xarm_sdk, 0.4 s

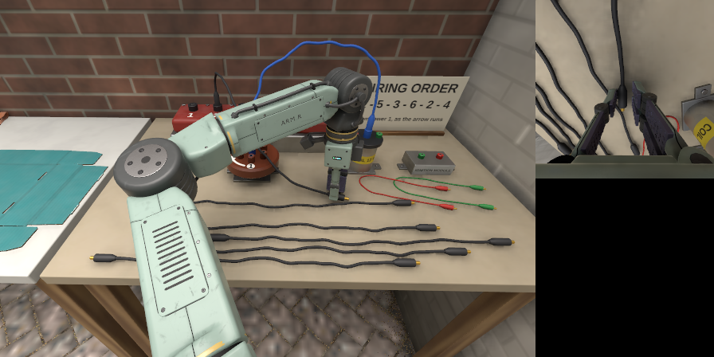R 720 -132 876, -2 -8 -100, 96 -28 0, 24. Base. Camera 241 5 1308, 76 4 -64, 6 -100 0
arm.set_servo_cartesian([719.7, -132.0, 876.4, 179.8, 4.6, 74.0])
arm.set_gripper_position(168)
base.move(0.0, 0.0, 0.0)

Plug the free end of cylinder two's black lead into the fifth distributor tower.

arm.set_servo_cartesian([724.4, -133.3, 872.6, 179.8, 4.6, 74.0])
base.move(0.0, -0.1, 0.0)
